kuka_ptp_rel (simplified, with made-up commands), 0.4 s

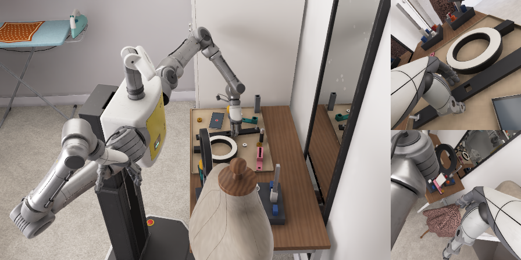R joints 125 147 -66 125 -47 113 158, 129 -426 571, -3 -23 -97, 76 63 -17, 104, tips 9 -10 133, 25 112 135, 7 113 135, -11 113 131. L joints 36 92 -83 101 147 -33 -100, 366 502 28, -3 -1 -100, -35 94 0, 50, tips 13 -18 134, 26 -84 136, 7 -84 136, -11 -43 71. Torso joints 796. Base. Camera 588 -1190 1515, -19 73 -65, 98 22 -4

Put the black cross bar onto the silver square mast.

L: PTP_REL {A1 -0.68, A2 -0.80, A3 0.24, A4 -0.72, A5 0.08, A6 0.24, A7 -0.51}
L: GRIP(50.0)
